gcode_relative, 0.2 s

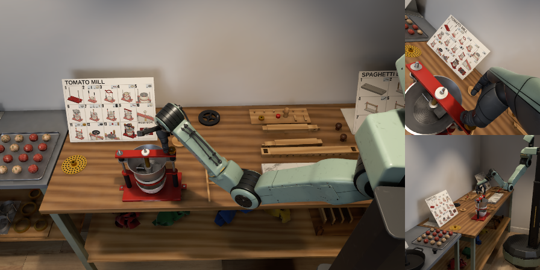R 411 595 1046, 0 0 -100, 95 30 0, 31, tips 23 20 149, 20 88 150, 8 52 89, -13 49 79. Base. Camera -422 375 1948, 70 6 -72, 8 -100 -2

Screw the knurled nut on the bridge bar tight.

G91 G1 X11.9 Y-7.2 Z-0.4 A0.0 B0.0 C0.0 S24.6
M100 (thumb) -0.2 1.6 -0.7
M100 (base) -0.1 0.0 0.0
